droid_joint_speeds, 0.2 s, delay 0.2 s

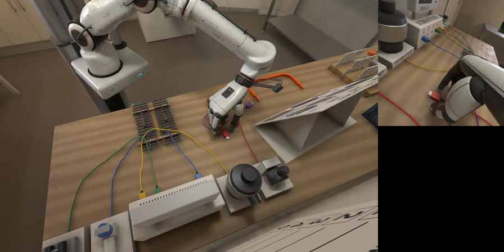R joints -25 54 62 -67 104 118, 723 134 23, 23 -10 -97, -37 -93 0, 23, tips 21 35 177, 22 98 178, 9 61 105, -15 57 94, -31 56 84. Torso joints 506. Base. Camera 878 -240 604, -39 41 -82, 72 69 0

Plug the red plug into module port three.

[0.00, 0.01, -0.02, 0.00, 0.01, 0.00, 0.84, 0.000, 0.000, 0.000, 0.000, 0.000, 0.000, 0.000, 0.000, 0.000, 0.000, 0.000, 0.000, 0.000, 0.000, 0.000, 0.000, 0.000, 0.000, 0.00]
